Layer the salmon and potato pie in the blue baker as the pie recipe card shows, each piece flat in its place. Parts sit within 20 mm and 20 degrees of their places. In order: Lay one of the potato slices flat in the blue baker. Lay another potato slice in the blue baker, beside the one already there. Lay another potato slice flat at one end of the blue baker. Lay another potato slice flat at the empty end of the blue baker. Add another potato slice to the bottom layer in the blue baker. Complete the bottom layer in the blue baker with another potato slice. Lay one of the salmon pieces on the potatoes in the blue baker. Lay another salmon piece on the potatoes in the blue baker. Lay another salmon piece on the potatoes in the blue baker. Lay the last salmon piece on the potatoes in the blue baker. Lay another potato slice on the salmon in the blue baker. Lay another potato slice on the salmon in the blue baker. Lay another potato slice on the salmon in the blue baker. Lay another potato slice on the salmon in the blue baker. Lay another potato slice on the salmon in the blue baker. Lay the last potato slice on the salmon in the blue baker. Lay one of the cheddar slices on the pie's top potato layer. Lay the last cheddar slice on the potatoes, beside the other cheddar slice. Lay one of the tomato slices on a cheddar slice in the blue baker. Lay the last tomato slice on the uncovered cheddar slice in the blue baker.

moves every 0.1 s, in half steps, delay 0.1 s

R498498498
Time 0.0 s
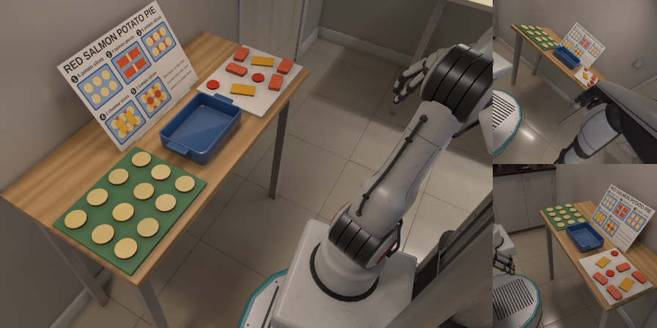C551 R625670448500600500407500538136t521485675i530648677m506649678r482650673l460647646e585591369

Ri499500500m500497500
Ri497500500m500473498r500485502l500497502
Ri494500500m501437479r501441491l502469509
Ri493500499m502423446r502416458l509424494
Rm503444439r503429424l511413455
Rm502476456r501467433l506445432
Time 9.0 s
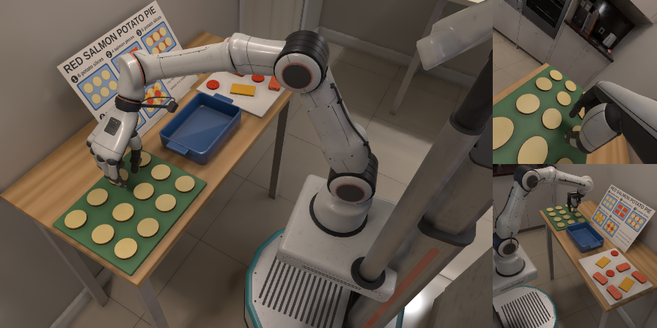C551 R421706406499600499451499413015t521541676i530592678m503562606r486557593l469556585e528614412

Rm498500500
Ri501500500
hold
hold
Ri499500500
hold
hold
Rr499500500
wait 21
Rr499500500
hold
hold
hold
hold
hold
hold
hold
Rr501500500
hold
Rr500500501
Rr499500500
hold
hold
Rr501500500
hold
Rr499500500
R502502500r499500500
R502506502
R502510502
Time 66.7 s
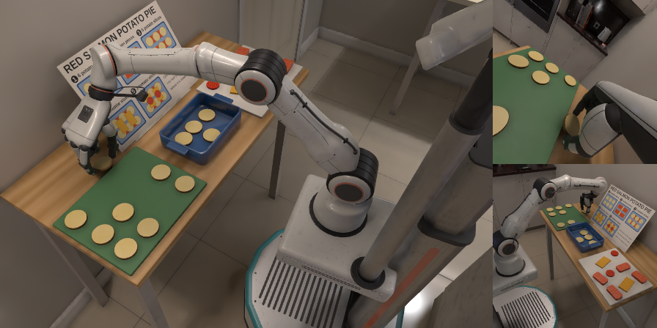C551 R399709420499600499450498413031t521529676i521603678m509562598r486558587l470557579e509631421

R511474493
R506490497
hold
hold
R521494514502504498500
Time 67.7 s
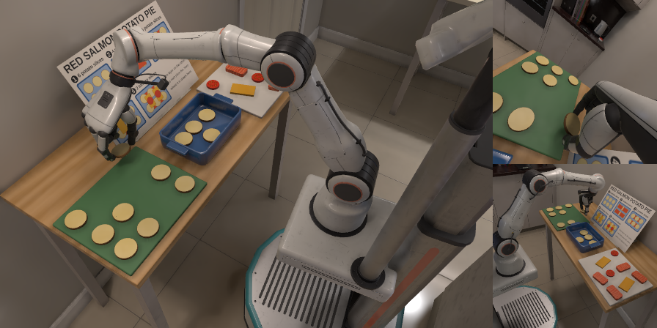C551 R415701428501600504440503420031t521530676i521603678m509562597r486558586l470557579e525617419

R615482574511528491500
R613482572511528491500
R613482572511528489500
R611482572511526489500
R611484574511526489500
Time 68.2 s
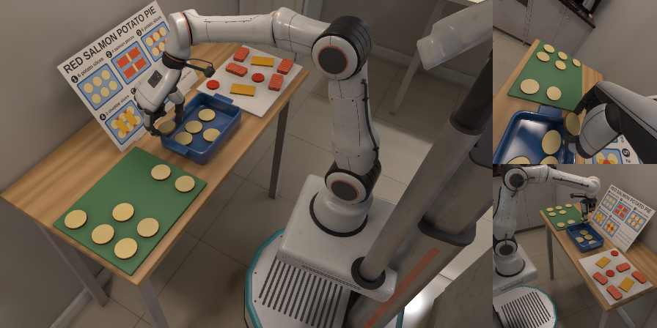C551 R446697448508599512422513439031t521530676i521603678m509562597r486558586l470557578e550605414

R611486572509526487500
R607500569509526487500
R596518564509524487500
R570546546505518490500
R543570528503510492500
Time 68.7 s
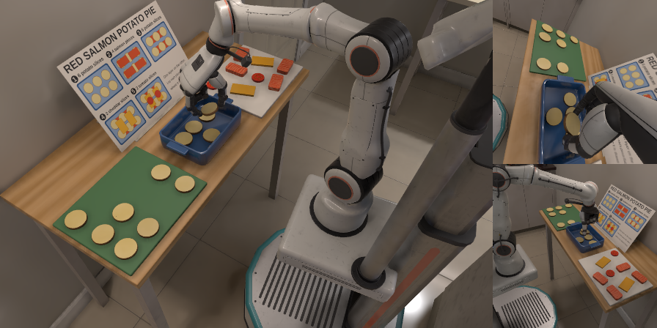C551 R475697468519597516411524461031t521530676i521603678m509562597r486558586l470557578e564602408

R519570512504504496500
R504550504i501496500
R500524500t500502500i501498500m500500502r500500502l501500501
Rt500498500i500502500m499500505r500498504l500500502
Rt500495500i500504500m499500508r500499507l501498504
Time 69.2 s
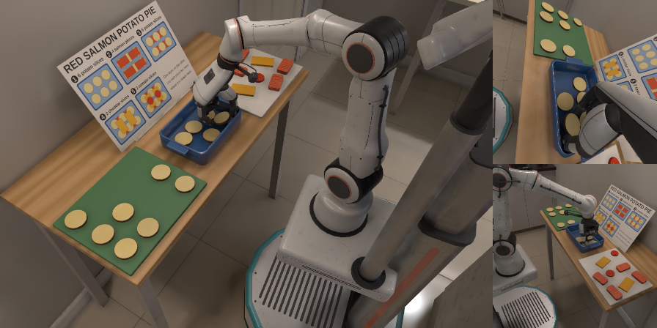C551 R481711472523596516410527466031t521530676i521603678m509562597r486558586l470557579e562603410

Ri500504500l500498504
Ri500503500r500500503l500500503
Ri500501500r500500501l500500502
hold
Rl501500501
hold
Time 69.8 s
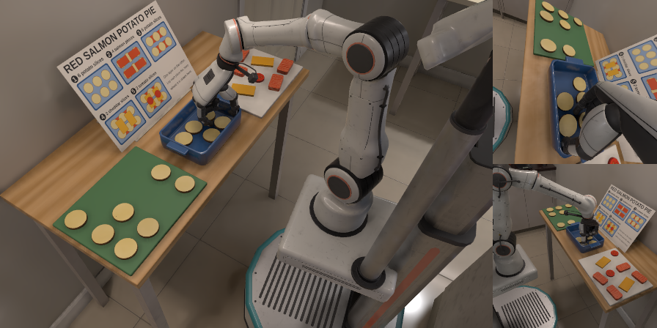C551 R480711472523596516410527466039t521525676i521608678m508562605r486557593l470555584e562603410

hold
R502478500
R500452498
R491422485498498500500
R481412464498492502500t500503500i500497500
R462430433496486504500t500509500i500492500
R445464407492480505500t500512500i500488500
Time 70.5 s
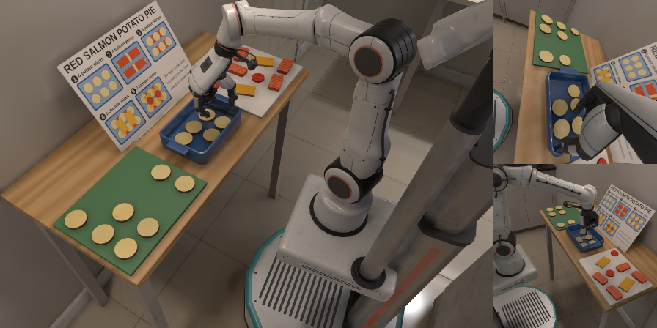C551 R478696468521596517411526463038t521525676i521608678m508562605r486557593l470555585e566602406

R436496393492476505500t500512500i500488500
R436514389493476507500t500501500i500498500
R436522387491476509500t500502499i500496499m500500497r499501497l500501498
R436524387489476509500t500502500i499496500m500500501r499500500l500501500
R436526387487476509500t500503500m500500501r500500501l500500501
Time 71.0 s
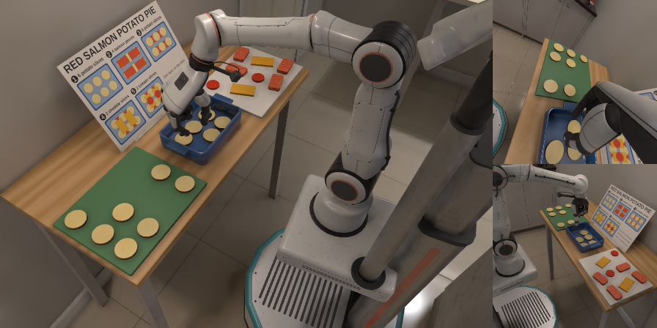C551 R462694440513598516419519444022t521536676i522597678m509562605r486557593l470556584e565602404

R436526389489478509500t500502500l500499501
R436524389489478509500i500497499m500501500
R434524387487476507500t500503500i501495499m500500497r500500497l501500497
R434524389487476507500t500498501i500499500m500501500r499500500l501500500
R434524389489476507500t500501500i500497500m500500499r500500499l501500499
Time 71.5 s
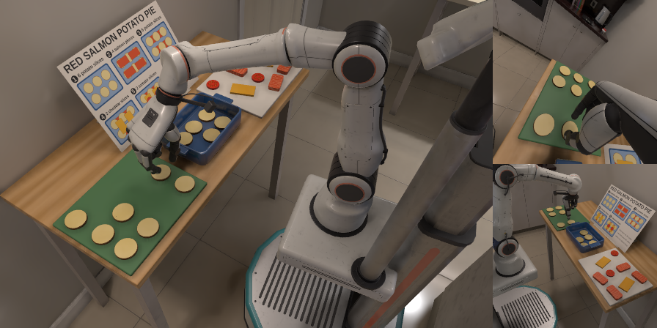C551 R444701410505599509433510427015t522540676i522591678m509562604r486557593l470555584e553604406

R438524393489478507500i500502500m499500502r500500502l500500502
R441522401487480507500l500500501
R453518422489484507500
R469512447492488505500
R488504473494494505500
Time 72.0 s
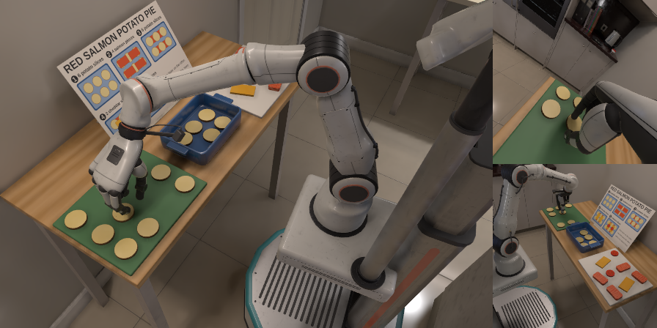C551 R427707383501600501448501414015t522541676i522591678m508562606r486557594l470555585e536609404

hold
R502498500i500501500
Rm499500500
R504502502
R512512499i500501500
